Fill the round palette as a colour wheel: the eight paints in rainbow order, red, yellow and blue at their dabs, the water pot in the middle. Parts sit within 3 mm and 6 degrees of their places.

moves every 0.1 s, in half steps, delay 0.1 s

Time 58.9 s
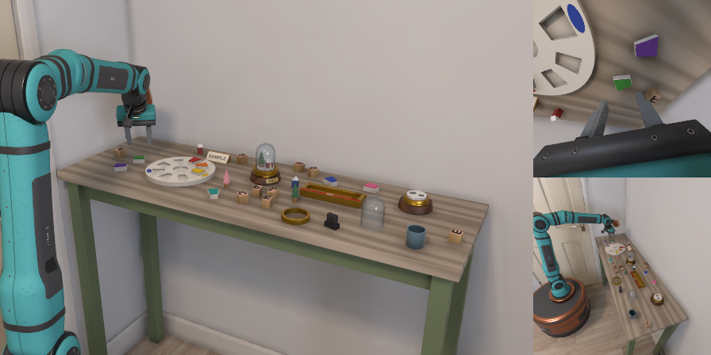C522 R401649680495593535401501484049

hold
hold
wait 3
R503498497
hold
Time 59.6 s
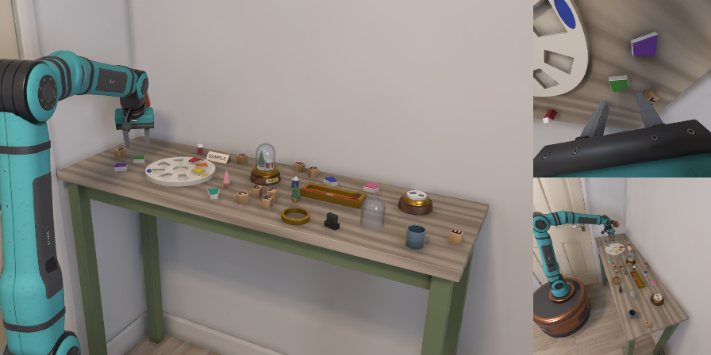C522 R400651681494593537401500483049

hold
hold
hold
R500522497
R500546497
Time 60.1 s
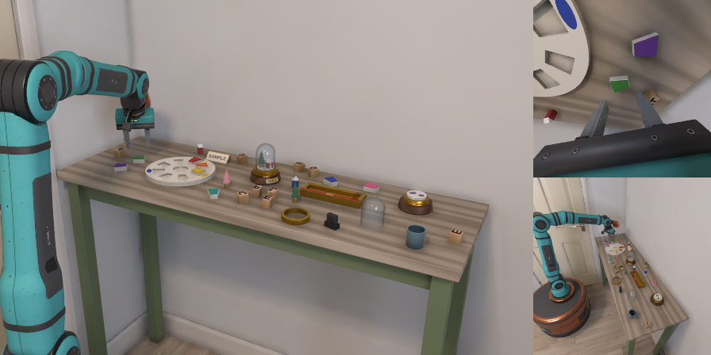C522 R400652681494593537401500483049

R500558497
R501550499
R501530499
hold
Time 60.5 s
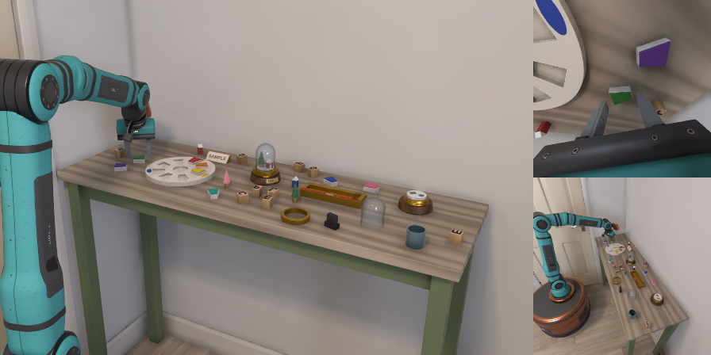C522 R400660681494593537401500483049

hold
hold
R499496499
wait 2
R500498497500502500479
hold
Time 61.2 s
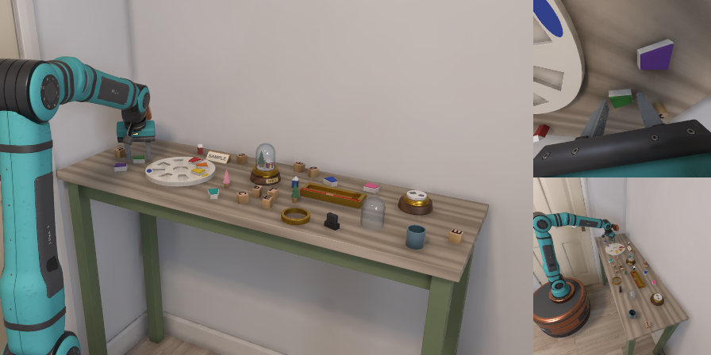C522 R400661681494593537401500483049

hold
hold
R501494499
R501476499
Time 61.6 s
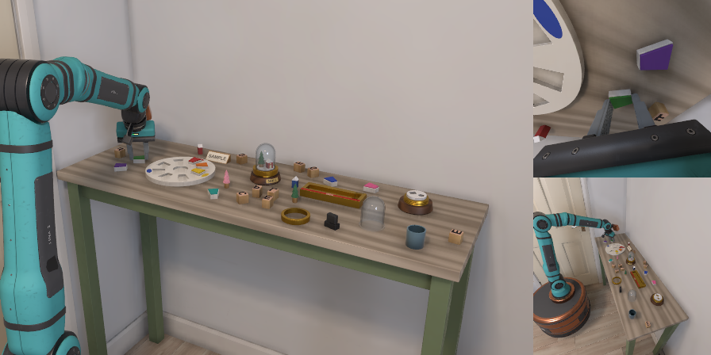C522 R400661680495593537401500484035

R503452497501502501504
R514424483501518501500
R531408466500536500500
R556416443500562500500
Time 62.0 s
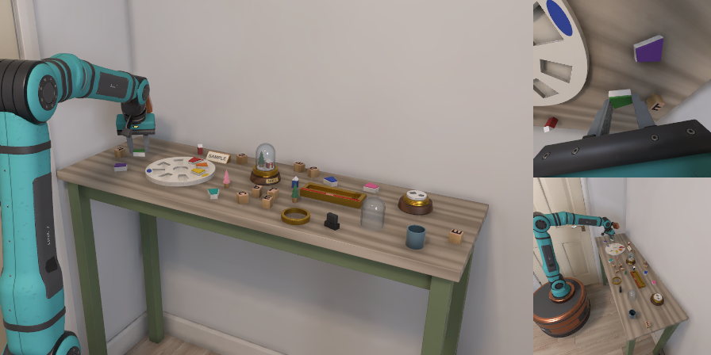C522 R402651679497593537400500493035

R576436426500580500500
R587462414500592500500
R592478408499596499500
R594490407499598499500
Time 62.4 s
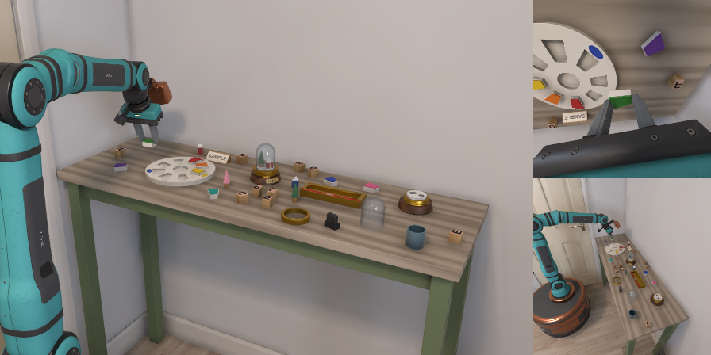C522 R415643666514593534409499540035

R595500406499598499500
R594510407499598499500
R592522408499596499500
R581538420499588499500
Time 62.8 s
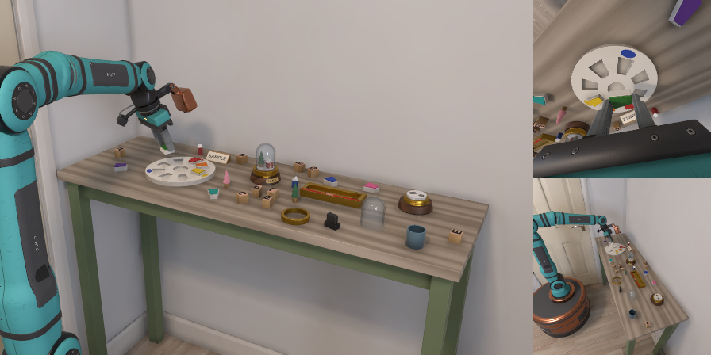C522 R431644651530593521445499583035

R567552431497576497500
R543554453497550497500
R524548473499526499500
R508530489
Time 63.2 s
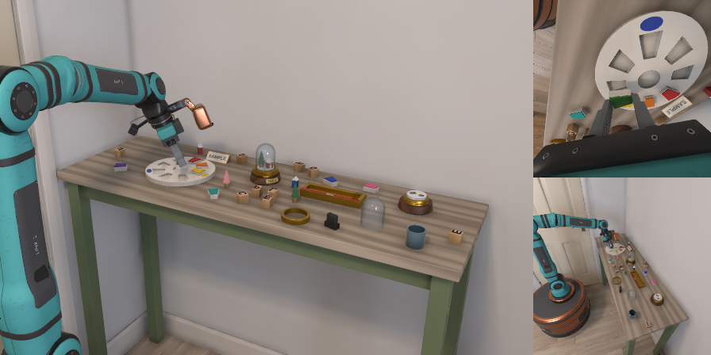C522 R440651642536593510475499597035

hold
hold
hold
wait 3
R499498499
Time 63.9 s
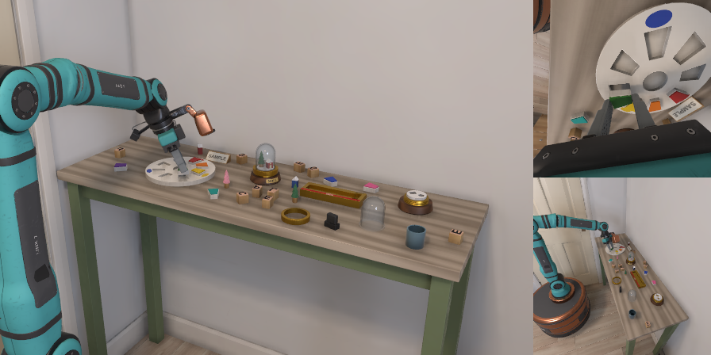C522 R441654642536593509477500597035

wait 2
R499506499
R499512499
R499518499
R499516499
R499516499
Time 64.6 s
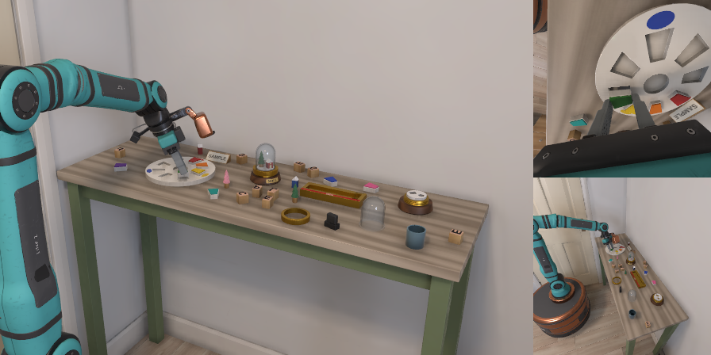C522 R441657642536593509477500597035

R499514499
R499510499
hold
hold
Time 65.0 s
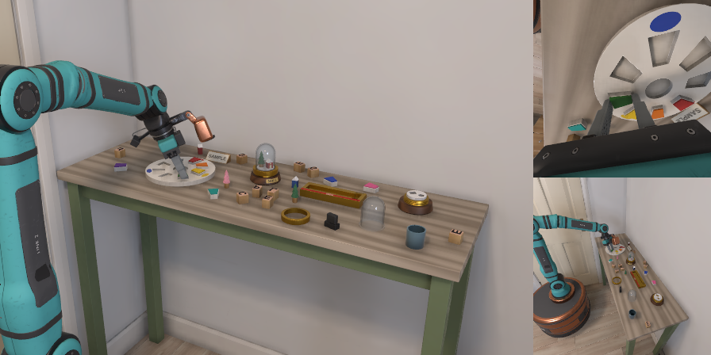C522 R440659642536593509477500597035

R499500499500500500514
hold
hold
hold
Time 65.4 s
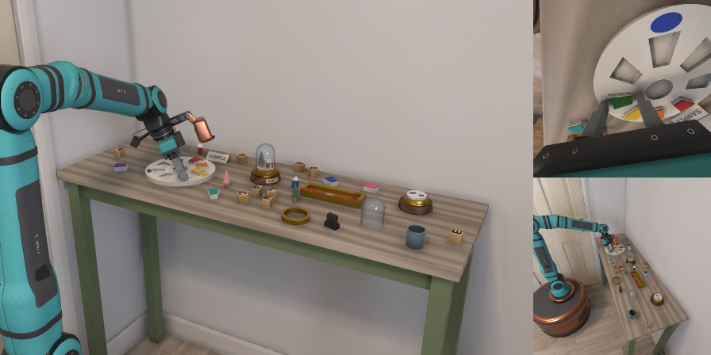C522 R440659642536593509477500597049

R500494497
R500476497
R503454494
R517432480500502500500
R535422461500504500500
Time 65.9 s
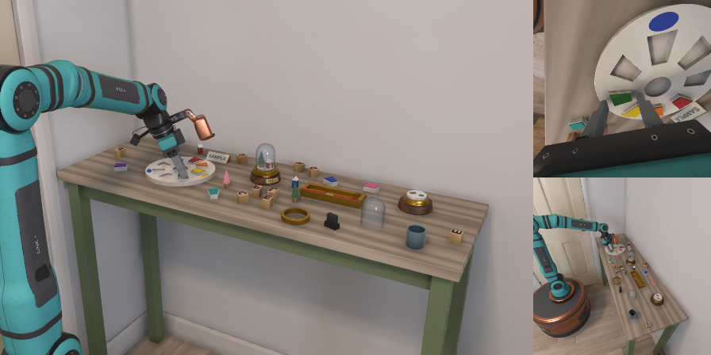C522 R441655641536593509477500597049

R557434439500506503500
R571454421500508503500
R581476411500508503500
R582494410499508501500
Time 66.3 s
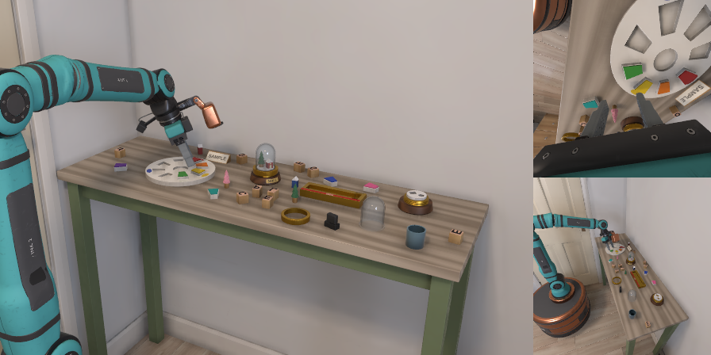C522 R450645631535593508480499598049

R577512416499508501500
R567524426499506501500
R546532447
R526530467
